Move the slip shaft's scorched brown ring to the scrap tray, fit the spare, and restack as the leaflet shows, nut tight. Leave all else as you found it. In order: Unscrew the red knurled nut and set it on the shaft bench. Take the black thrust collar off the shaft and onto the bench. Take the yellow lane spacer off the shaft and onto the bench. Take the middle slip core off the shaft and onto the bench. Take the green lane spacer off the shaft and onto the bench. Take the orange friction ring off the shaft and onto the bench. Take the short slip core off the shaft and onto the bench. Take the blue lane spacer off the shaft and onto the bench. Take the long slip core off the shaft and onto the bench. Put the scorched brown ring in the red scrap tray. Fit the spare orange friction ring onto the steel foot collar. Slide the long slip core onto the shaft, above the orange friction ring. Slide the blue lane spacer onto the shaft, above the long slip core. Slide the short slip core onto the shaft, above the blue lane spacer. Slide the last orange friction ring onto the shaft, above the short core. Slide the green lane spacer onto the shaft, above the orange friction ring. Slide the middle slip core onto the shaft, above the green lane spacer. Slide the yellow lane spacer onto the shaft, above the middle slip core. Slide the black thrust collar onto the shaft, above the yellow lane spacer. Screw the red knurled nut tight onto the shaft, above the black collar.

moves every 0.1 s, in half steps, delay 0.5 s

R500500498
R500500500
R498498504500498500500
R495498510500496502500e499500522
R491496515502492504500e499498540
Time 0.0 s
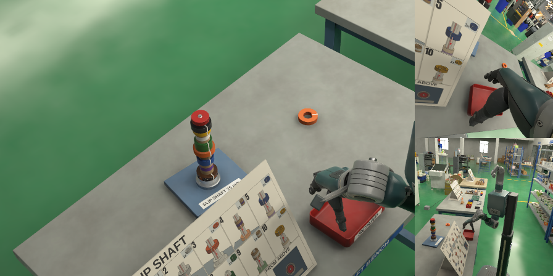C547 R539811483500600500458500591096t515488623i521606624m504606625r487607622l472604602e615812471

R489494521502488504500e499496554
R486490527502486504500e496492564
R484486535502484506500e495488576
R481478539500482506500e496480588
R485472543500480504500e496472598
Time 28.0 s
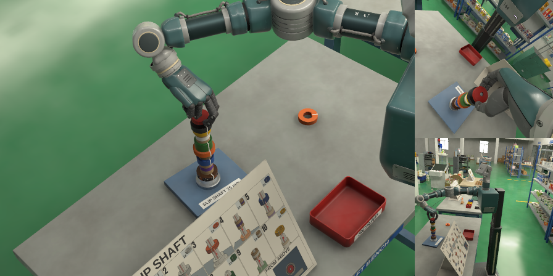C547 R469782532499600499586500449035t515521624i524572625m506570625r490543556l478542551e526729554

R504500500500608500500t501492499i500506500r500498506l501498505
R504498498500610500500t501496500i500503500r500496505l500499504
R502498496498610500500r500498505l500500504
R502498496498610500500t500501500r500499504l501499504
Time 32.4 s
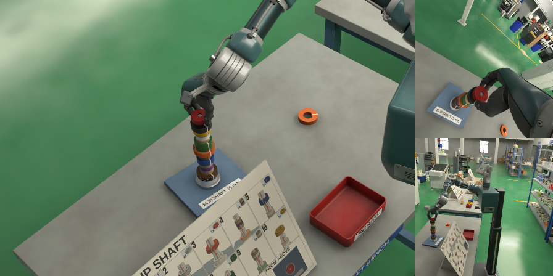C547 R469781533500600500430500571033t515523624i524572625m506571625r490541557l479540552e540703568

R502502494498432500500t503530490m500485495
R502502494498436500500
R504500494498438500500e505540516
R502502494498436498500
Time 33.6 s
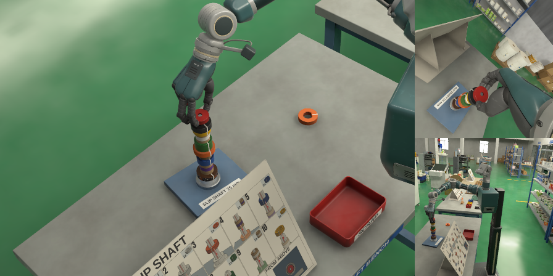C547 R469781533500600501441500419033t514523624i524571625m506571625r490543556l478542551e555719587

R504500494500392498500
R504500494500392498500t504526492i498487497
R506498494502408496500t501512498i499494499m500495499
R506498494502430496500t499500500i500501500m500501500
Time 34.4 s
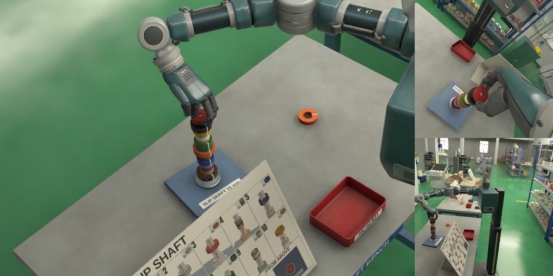C547 R469781533499600499579500438034t516522624i524571625m506570625r490543556l478542551e528729558

R504500500500600500500t500492499i500508500m500508500r500498504l500499504
R504498500500608500500t501492499i500506500r500499503l500499503
R504498498500610500500t501495500r500498506l501498506
R502498496498610500500t500500501m501502500r500500504l501499503
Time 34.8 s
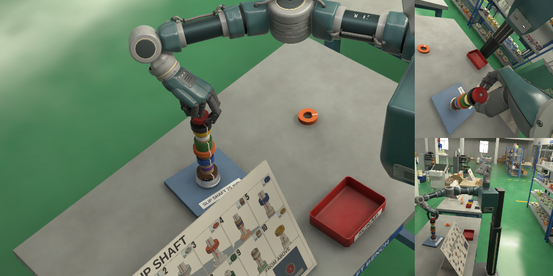C547 R469781532500600500592500460038t515519625i524573625m506572625r490543556l478542551e524728549

R502500496498610500500r500500504l500500503
R500498496498610502500r500500502l500500502
R500498496500604502500r500500502l501499502
R502498496500598502500l501500501
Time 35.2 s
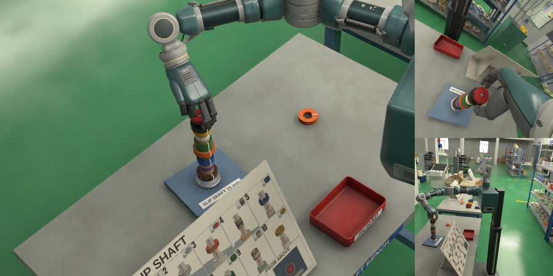C547 R469782533500600501550501414052t515512624i524580625m506580625r490542559l478541553e533731565

R502498496498588502500r500499501l501500501e533372510
R500498496498576502500r500499501e506302466
R500496502502574500500
R502498504502572500500r500500501e483344417
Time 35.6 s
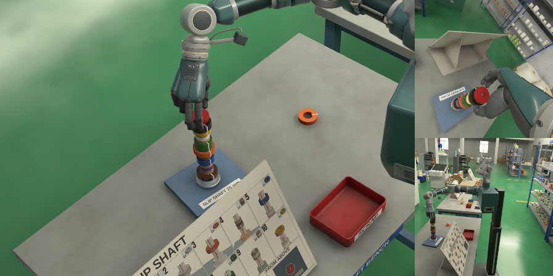C547 R469782533500600501473501404054t515512625i524581625m507581625r490541564l478540558e549732583

R502498502500558502500e476378404
R502500502500546502500
R502500500500540500500e479442425
R502500498500538498500e490482471
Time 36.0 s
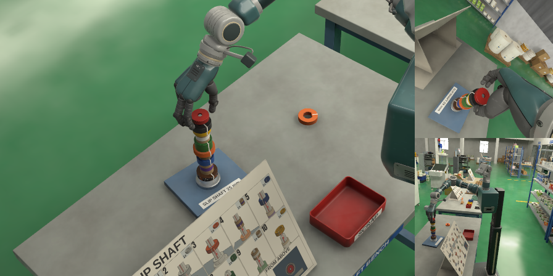C547 R469782532500600500419500441054t515512625i524581625m507581625r490540565l479539559e555710585

R502500498500538500500e496510506
R502500498500546500500e497526522
R500502494500570500500e486548531
R498500494502592500500e470566528
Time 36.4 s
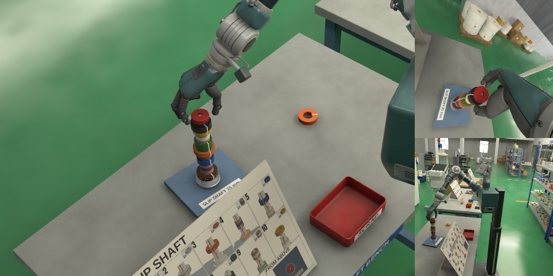C547 R469781532500600500403500474054t515512625i524581625m507581625r490541566l479539559e551681564

R498498496502604500500e455570509
R500500496502606500500e444580494
R502500494502608500500e439588484
R502502494502608498500
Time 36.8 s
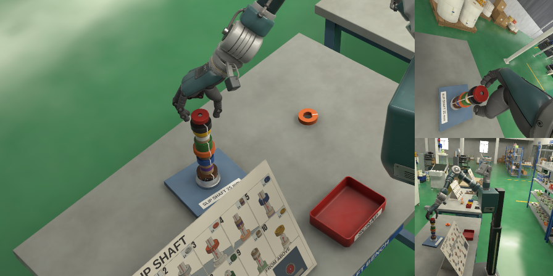C547 R470781533500600500401500510054t515512625i524581625m507581625r490541566l479539559e550681563

R502502496500608498500
R502500494500602500500t500503499i500496500m500497500
R504500494500584498500t500509499i500491500m500492500
R502500494500558498500t500512500i500488500m500489500
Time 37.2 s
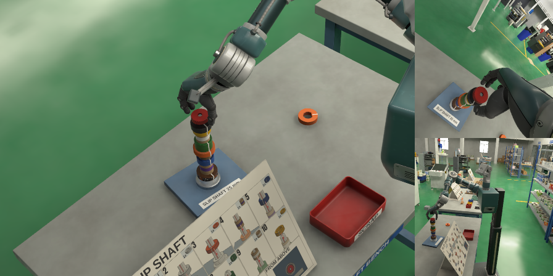C547 R469781533499600500434500575054t515512625i524581625m507581625r490541566l479539559e542695566

R502500496500530498500t500501500i499500500m500499500e485510477
Rt501510498i499496499m500497499r500500499l500500499
Rt503526492i498487496m499489496r500500497l500500498
Rt505542484i498478494m499480493l501500497
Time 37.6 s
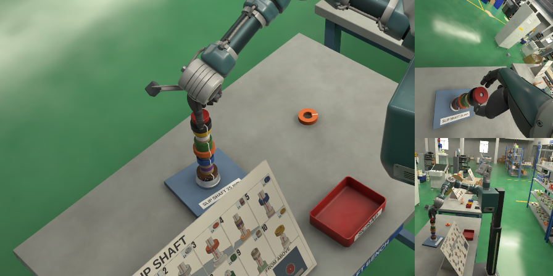C547 R469781533499600500504500600050t515514624i524578625m507580625r490541566l479539559e531706557

Rt505540484i498477494r500500497
Rt505541483i497476493m499481493r500500497l501501497
R500498502t504533488i497480495m500485495
Rt503527492i498484496m500489497r500500497l500500498
